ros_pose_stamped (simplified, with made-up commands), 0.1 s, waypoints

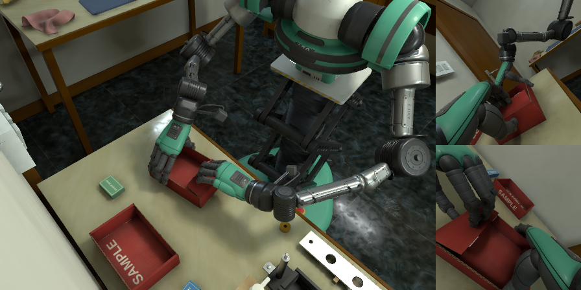R 560 -88 28, 1 0 -100, 98 20 1, 96, tips 15 -25 116, 21 120 115, 4 117 118, -12 114 118, -29 114 96. L 541 31 52, 8 -61 -78, -11 78 -62, 32, tips 16 -26 123, 21 -72 125, 4 -75 124, -12 -76 121, -27 -78 109. Base. Camera 931 392 794, -49 -44 -75, -68 74 1
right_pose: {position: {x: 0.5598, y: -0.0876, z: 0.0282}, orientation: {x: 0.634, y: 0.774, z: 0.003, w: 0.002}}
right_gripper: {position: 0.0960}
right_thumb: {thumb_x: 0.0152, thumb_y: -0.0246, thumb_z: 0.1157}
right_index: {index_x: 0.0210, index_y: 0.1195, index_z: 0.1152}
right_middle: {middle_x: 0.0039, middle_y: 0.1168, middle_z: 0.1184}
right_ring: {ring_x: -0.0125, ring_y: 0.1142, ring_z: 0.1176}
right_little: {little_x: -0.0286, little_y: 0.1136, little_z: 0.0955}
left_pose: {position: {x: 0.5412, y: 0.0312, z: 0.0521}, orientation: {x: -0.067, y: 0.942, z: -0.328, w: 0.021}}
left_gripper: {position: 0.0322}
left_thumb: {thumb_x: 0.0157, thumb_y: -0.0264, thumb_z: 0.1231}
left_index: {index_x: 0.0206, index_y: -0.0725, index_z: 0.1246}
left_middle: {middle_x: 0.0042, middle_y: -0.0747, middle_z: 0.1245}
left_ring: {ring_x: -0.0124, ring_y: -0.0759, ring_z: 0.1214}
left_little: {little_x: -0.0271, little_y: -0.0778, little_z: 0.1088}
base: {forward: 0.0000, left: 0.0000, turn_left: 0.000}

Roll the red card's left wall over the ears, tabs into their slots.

right_pose: {position: {x: 0.5592, y: -0.0874, z: 0.0253}, orientation: {x: 0.634, y: 0.773, z: 0.005, w: 0.002}}
right_thumb: {thumb_x: 0.0148, thumb_y: -0.0247, thumb_z: 0.1151}
right_index: {index_x: 0.0209, index_y: 0.1161, index_z: 0.1170}
right_middle: {middle_x: 0.0038, middle_y: 0.1170, middle_z: 0.1178}
right_ring: {ring_x: -0.0123, ring_y: 0.1113, ring_z: 0.1187}
right_little: {little_x: -0.0285, little_y: 0.1135, little_z: 0.0956}
left_pose: {position: {x: 0.5424, y: 0.0272, z: 0.0403}, orientation: {x: -0.070, y: 0.974, z: -0.215, w: 0.017}}
left_gripper: {position: 0.0379}
left_thumb: {thumb_x: 0.0146, thumb_y: -0.0207, thumb_z: 0.1245}
left_index: {index_x: 0.0206, index_y: -0.0735, index_z: 0.1256}
left_middle: {middle_x: 0.0042, middle_y: -0.0737, middle_z: 0.1255}
left_ring: {ring_x: -0.0124, ring_y: -0.0733, ring_z: 0.1214}
left_little: {little_x: -0.0271, little_y: -0.0753, little_z: 0.1088}
base: {forward: 0.0003, left: -0.0003, turn_left: 0.000}
